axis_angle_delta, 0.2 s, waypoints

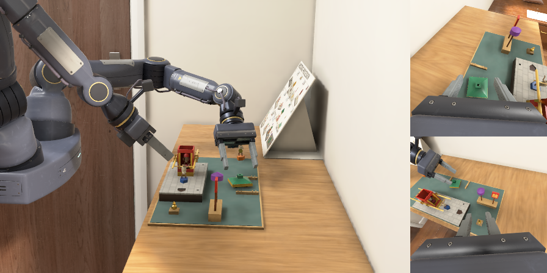R 461 -215 164, 64 29 -71, 42 -91 0, 31. L 640 10 70, 19 -71 -68, -97 -26 0, 72. Base. Camera 627 -1510 550, -5 96 -26, 100 6 1

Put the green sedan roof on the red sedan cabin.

right position: 0.0 0.0 0.0
left position: 0.0 0.0 -1.1
base: 0.0 0.0 0.0
